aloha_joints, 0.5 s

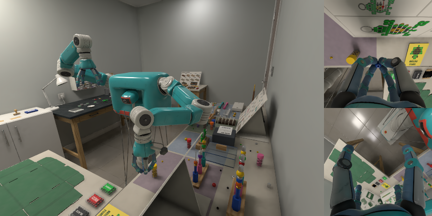R joints 107 36 -50 96 115 -114 2, 350 -60 398, 0 0 -100, 0 100 0, 126, tips 0 -73 123, 72 0 123, 0 72 123, -72 0 123. L joints 46 64 -34 92 -105 98 77, 487 407 100, 3 -1 -100, 69 73 2, 11, tips 0 11 123, 11 0 123, 0 -13 123, -14 0 123. Torso joints 423. Base. Camera 858 740 496, -80 -52 -29, -53 84 -5
[0.809, 1.115, -0.597, 1.613, -1.834, 1.714, 1.340, 0.09, 0.000, 0.011, 0.123, 0.011, 0.000, 0.123, 0.000, -0.013, 0.123, -0.014, 0.000, 0.123, 1.875, 0.631, -0.869, 1.675, 2.005, -1.989, 0.042, 1.00, 0.000, -0.073, 0.123, 0.072, 0.000, 0.123, 0.000, 0.072, 0.123, -0.072, 0.000, 0.123, 0.423, 0.000, 0.000, 0.000]

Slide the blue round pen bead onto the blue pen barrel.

[0.516, 1.500, -0.345, 1.898, -1.580, 1.645, 1.316, 0.00, 0.000, 0.004, 0.119, 0.002, -0.001, 0.118, 0.000, -0.002, 0.118, -0.006, -0.001, 0.119, 1.874, 0.631, -0.869, 1.676, 2.004, -1.988, 0.043, 1.00, 0.000, -0.073, 0.123, 0.072, 0.000, 0.123, 0.000, 0.072, 0.123, -0.072, 0.000, 0.123, 0.423, 0.000, 0.000, 0.000]
